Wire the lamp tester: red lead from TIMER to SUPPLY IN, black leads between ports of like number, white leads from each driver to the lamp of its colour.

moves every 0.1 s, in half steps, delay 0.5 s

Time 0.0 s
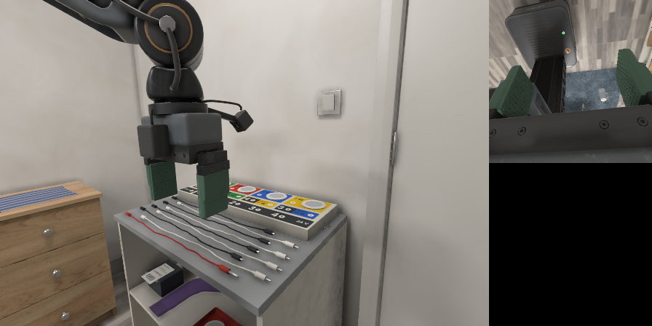C511 R481524322499600500577500437094e405439308

hold
B501500503
B503500510
B506500521
B509500533
R500500503 B512500543
B515501552
B517501560
R499500502 B519501567
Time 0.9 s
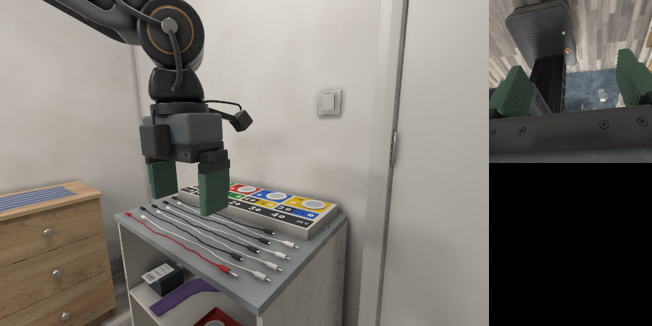C511 R481524324499600500578500438094e406439309

B521501572
B523502578
B524502582
R499500502 B524502583
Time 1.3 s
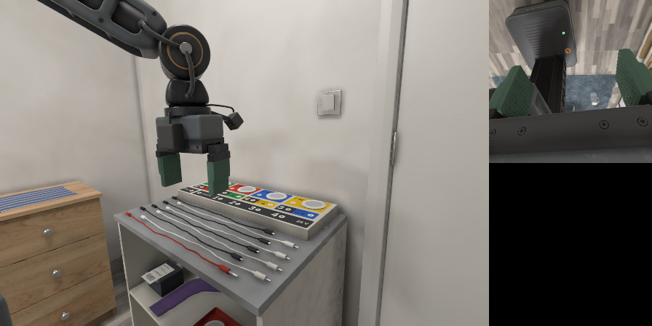C511 R479524344499600500586501449094e406439317

B523502581
B523502582
B523502579
B522502575
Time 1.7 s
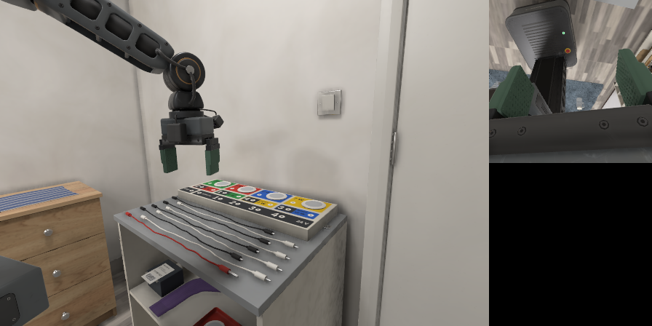C511 R470524374499600499595501469094e405439332

B521502570
B519502564
B516501555
R501500498 B514501546
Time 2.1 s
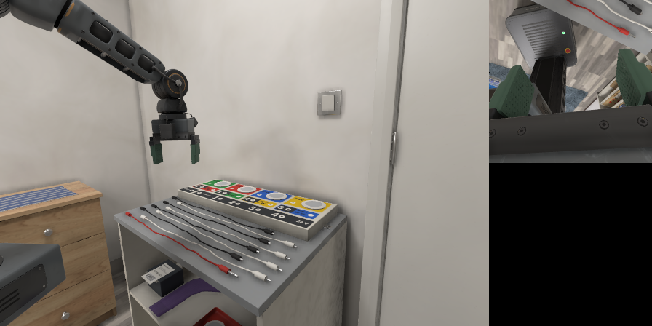C511 R453524405499600499600500492094e399439348

B511501538
B508501529
B505501518
R504498498
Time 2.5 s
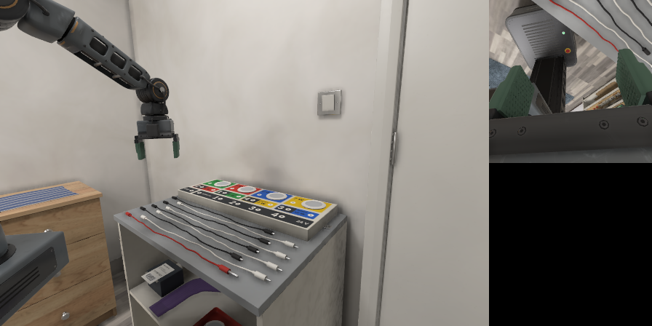C511 R433524427500600499599500513094e391439361

R503500500 B502501497
B503501486
B506500474
R502500501 B508500463
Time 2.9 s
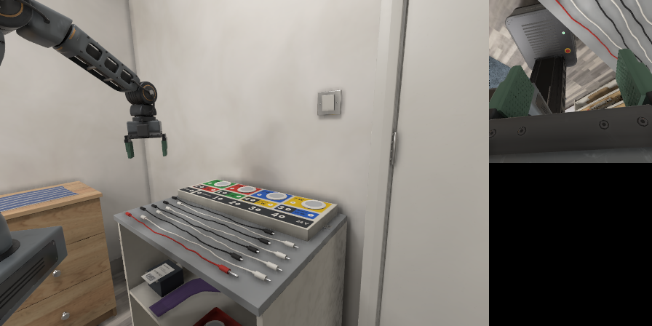C511 R421524436500600499597500523094e386439367

B511500454
B513500446
B515500437
R501500498 B516499429
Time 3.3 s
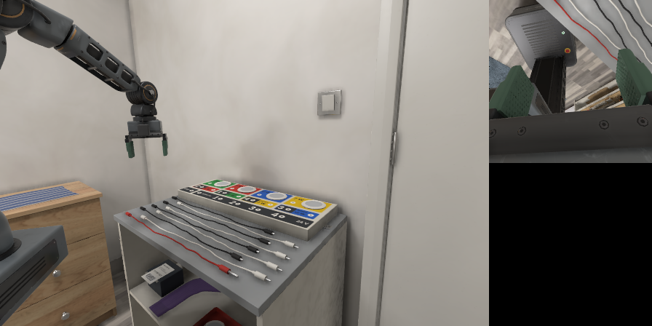C511 R423524436500600499598500521094e386439368

B518499423
B519499418
B520499415
B521499412
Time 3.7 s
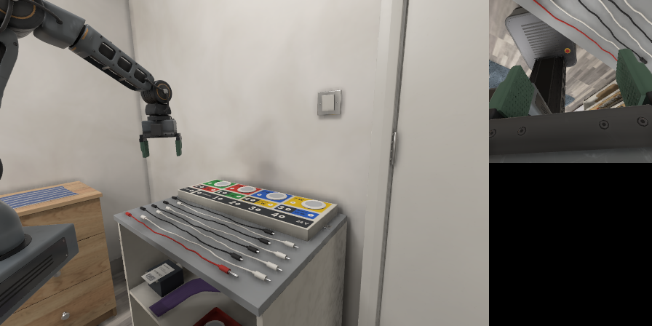C511 R436524434500600499600500508094e390439371

B521498412
R502500501 B520498412
B520498415
B519498420
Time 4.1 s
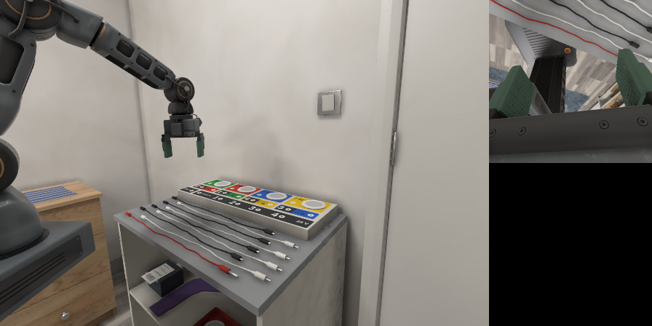C511 R456524426499600499599500487094e398439374

B518499425
B517499431
B515499439
B513499446
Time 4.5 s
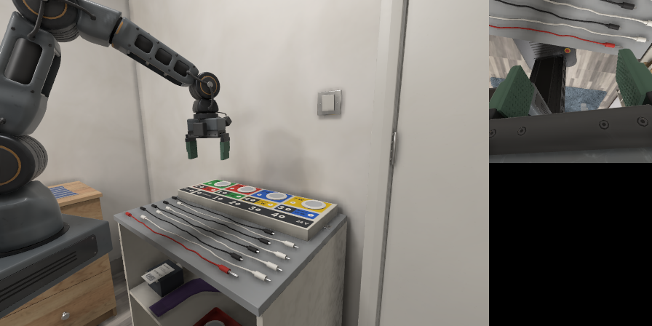C511 R477523411499600499593500463094e407439376

B510499456
R499500502 B508499467
B506499478
B504500489
